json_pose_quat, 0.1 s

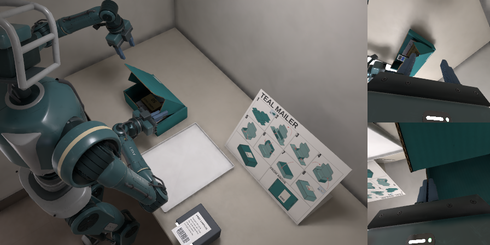R 452 -61 119, 97 -14 -19, 15 99 0, 2. L 503 194 271, 18 -5 -98, 95 26 17, 64. Base. Camera -103 -720 1234, 42 41 -81, 69 -73 -2
{"right": {"position": [0.452, -0.061, 0.119], "rotation": [0.636, 0.055, 0.768, -0.048], "gripper": 0.002}, "left": {"position": [0.503, 0.194, 0.271], "rotation": [0.089, 0.609, 0.787, 0.037], "gripper": 0.064}, "base": [0.000, 0.000, 0.000]}

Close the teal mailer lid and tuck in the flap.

{"right": {"position": [0.453, -0.061, 0.117], "rotation": [0.634, 0.057, 0.769, -0.052], "gripper": 0.000}, "left": {"position": [0.510, 0.150, 0.275], "rotation": [0.033, 0.692, 0.721, 0.018]}}
